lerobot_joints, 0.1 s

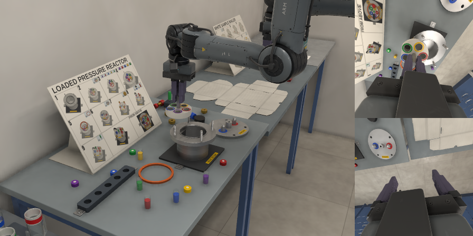R joints -40 12 -7 138 31 -98 -18, 200 -271 1100, 0 0 -100, 0 -100 0, 94. L joints -5 0 -14 100 -17 -95 -53, 384 132 1018, 1 0 -100, -99 -11 -1, 12. Torso joints 726. Base. Camera -163 1183 1510, 42 -80 -43, -88 -47 1
{"right_j1.pos": -40.1, "right_j2.pos": 11.7, "right_j3.pos": -7.2, "right_j4.pos": 138.3, "right_j5.pos": 31.3, "right_j6.pos": -98.3, "right_j7.pos": -18.0, "right_grip.pos": 100, "left_j1.pos": -5.3, "left_j2.pos": 0.2, "left_j3.pos": -14.0, "left_j4.pos": 100.0, "left_j5.pos": -16.7, "left_j6.pos": -94.6, "left_j7.pos": -53.2, "left_grip.pos": 13, "t1.pos": 725.6, "forward.pos": 0.0, "left.pos": 0.0, "turn_left.pos": 0.0}

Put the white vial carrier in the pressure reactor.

{"right_j1.pos": -40.0, "right_j2.pos": 11.8, "right_j3.pos": -7.2, "right_j4.pos": 138.3, "right_j5.pos": 31.3, "right_j6.pos": -98.2, "right_j7.pos": -17.9, "right_grip.pos": 100, "left_j1.pos": -11.8, "left_j2.pos": 2.3, "left_j3.pos": -15.1, "left_j4.pos": 105.4, "left_j5.pos": -18.8, "left_j6.pos": -93.6, "left_j7.pos": -54.5, "left_grip.pos": 0, "t1.pos": 725.6, "forward.pos": 0.0, "left.pos": 0.0, "turn_left.pos": 0.0}
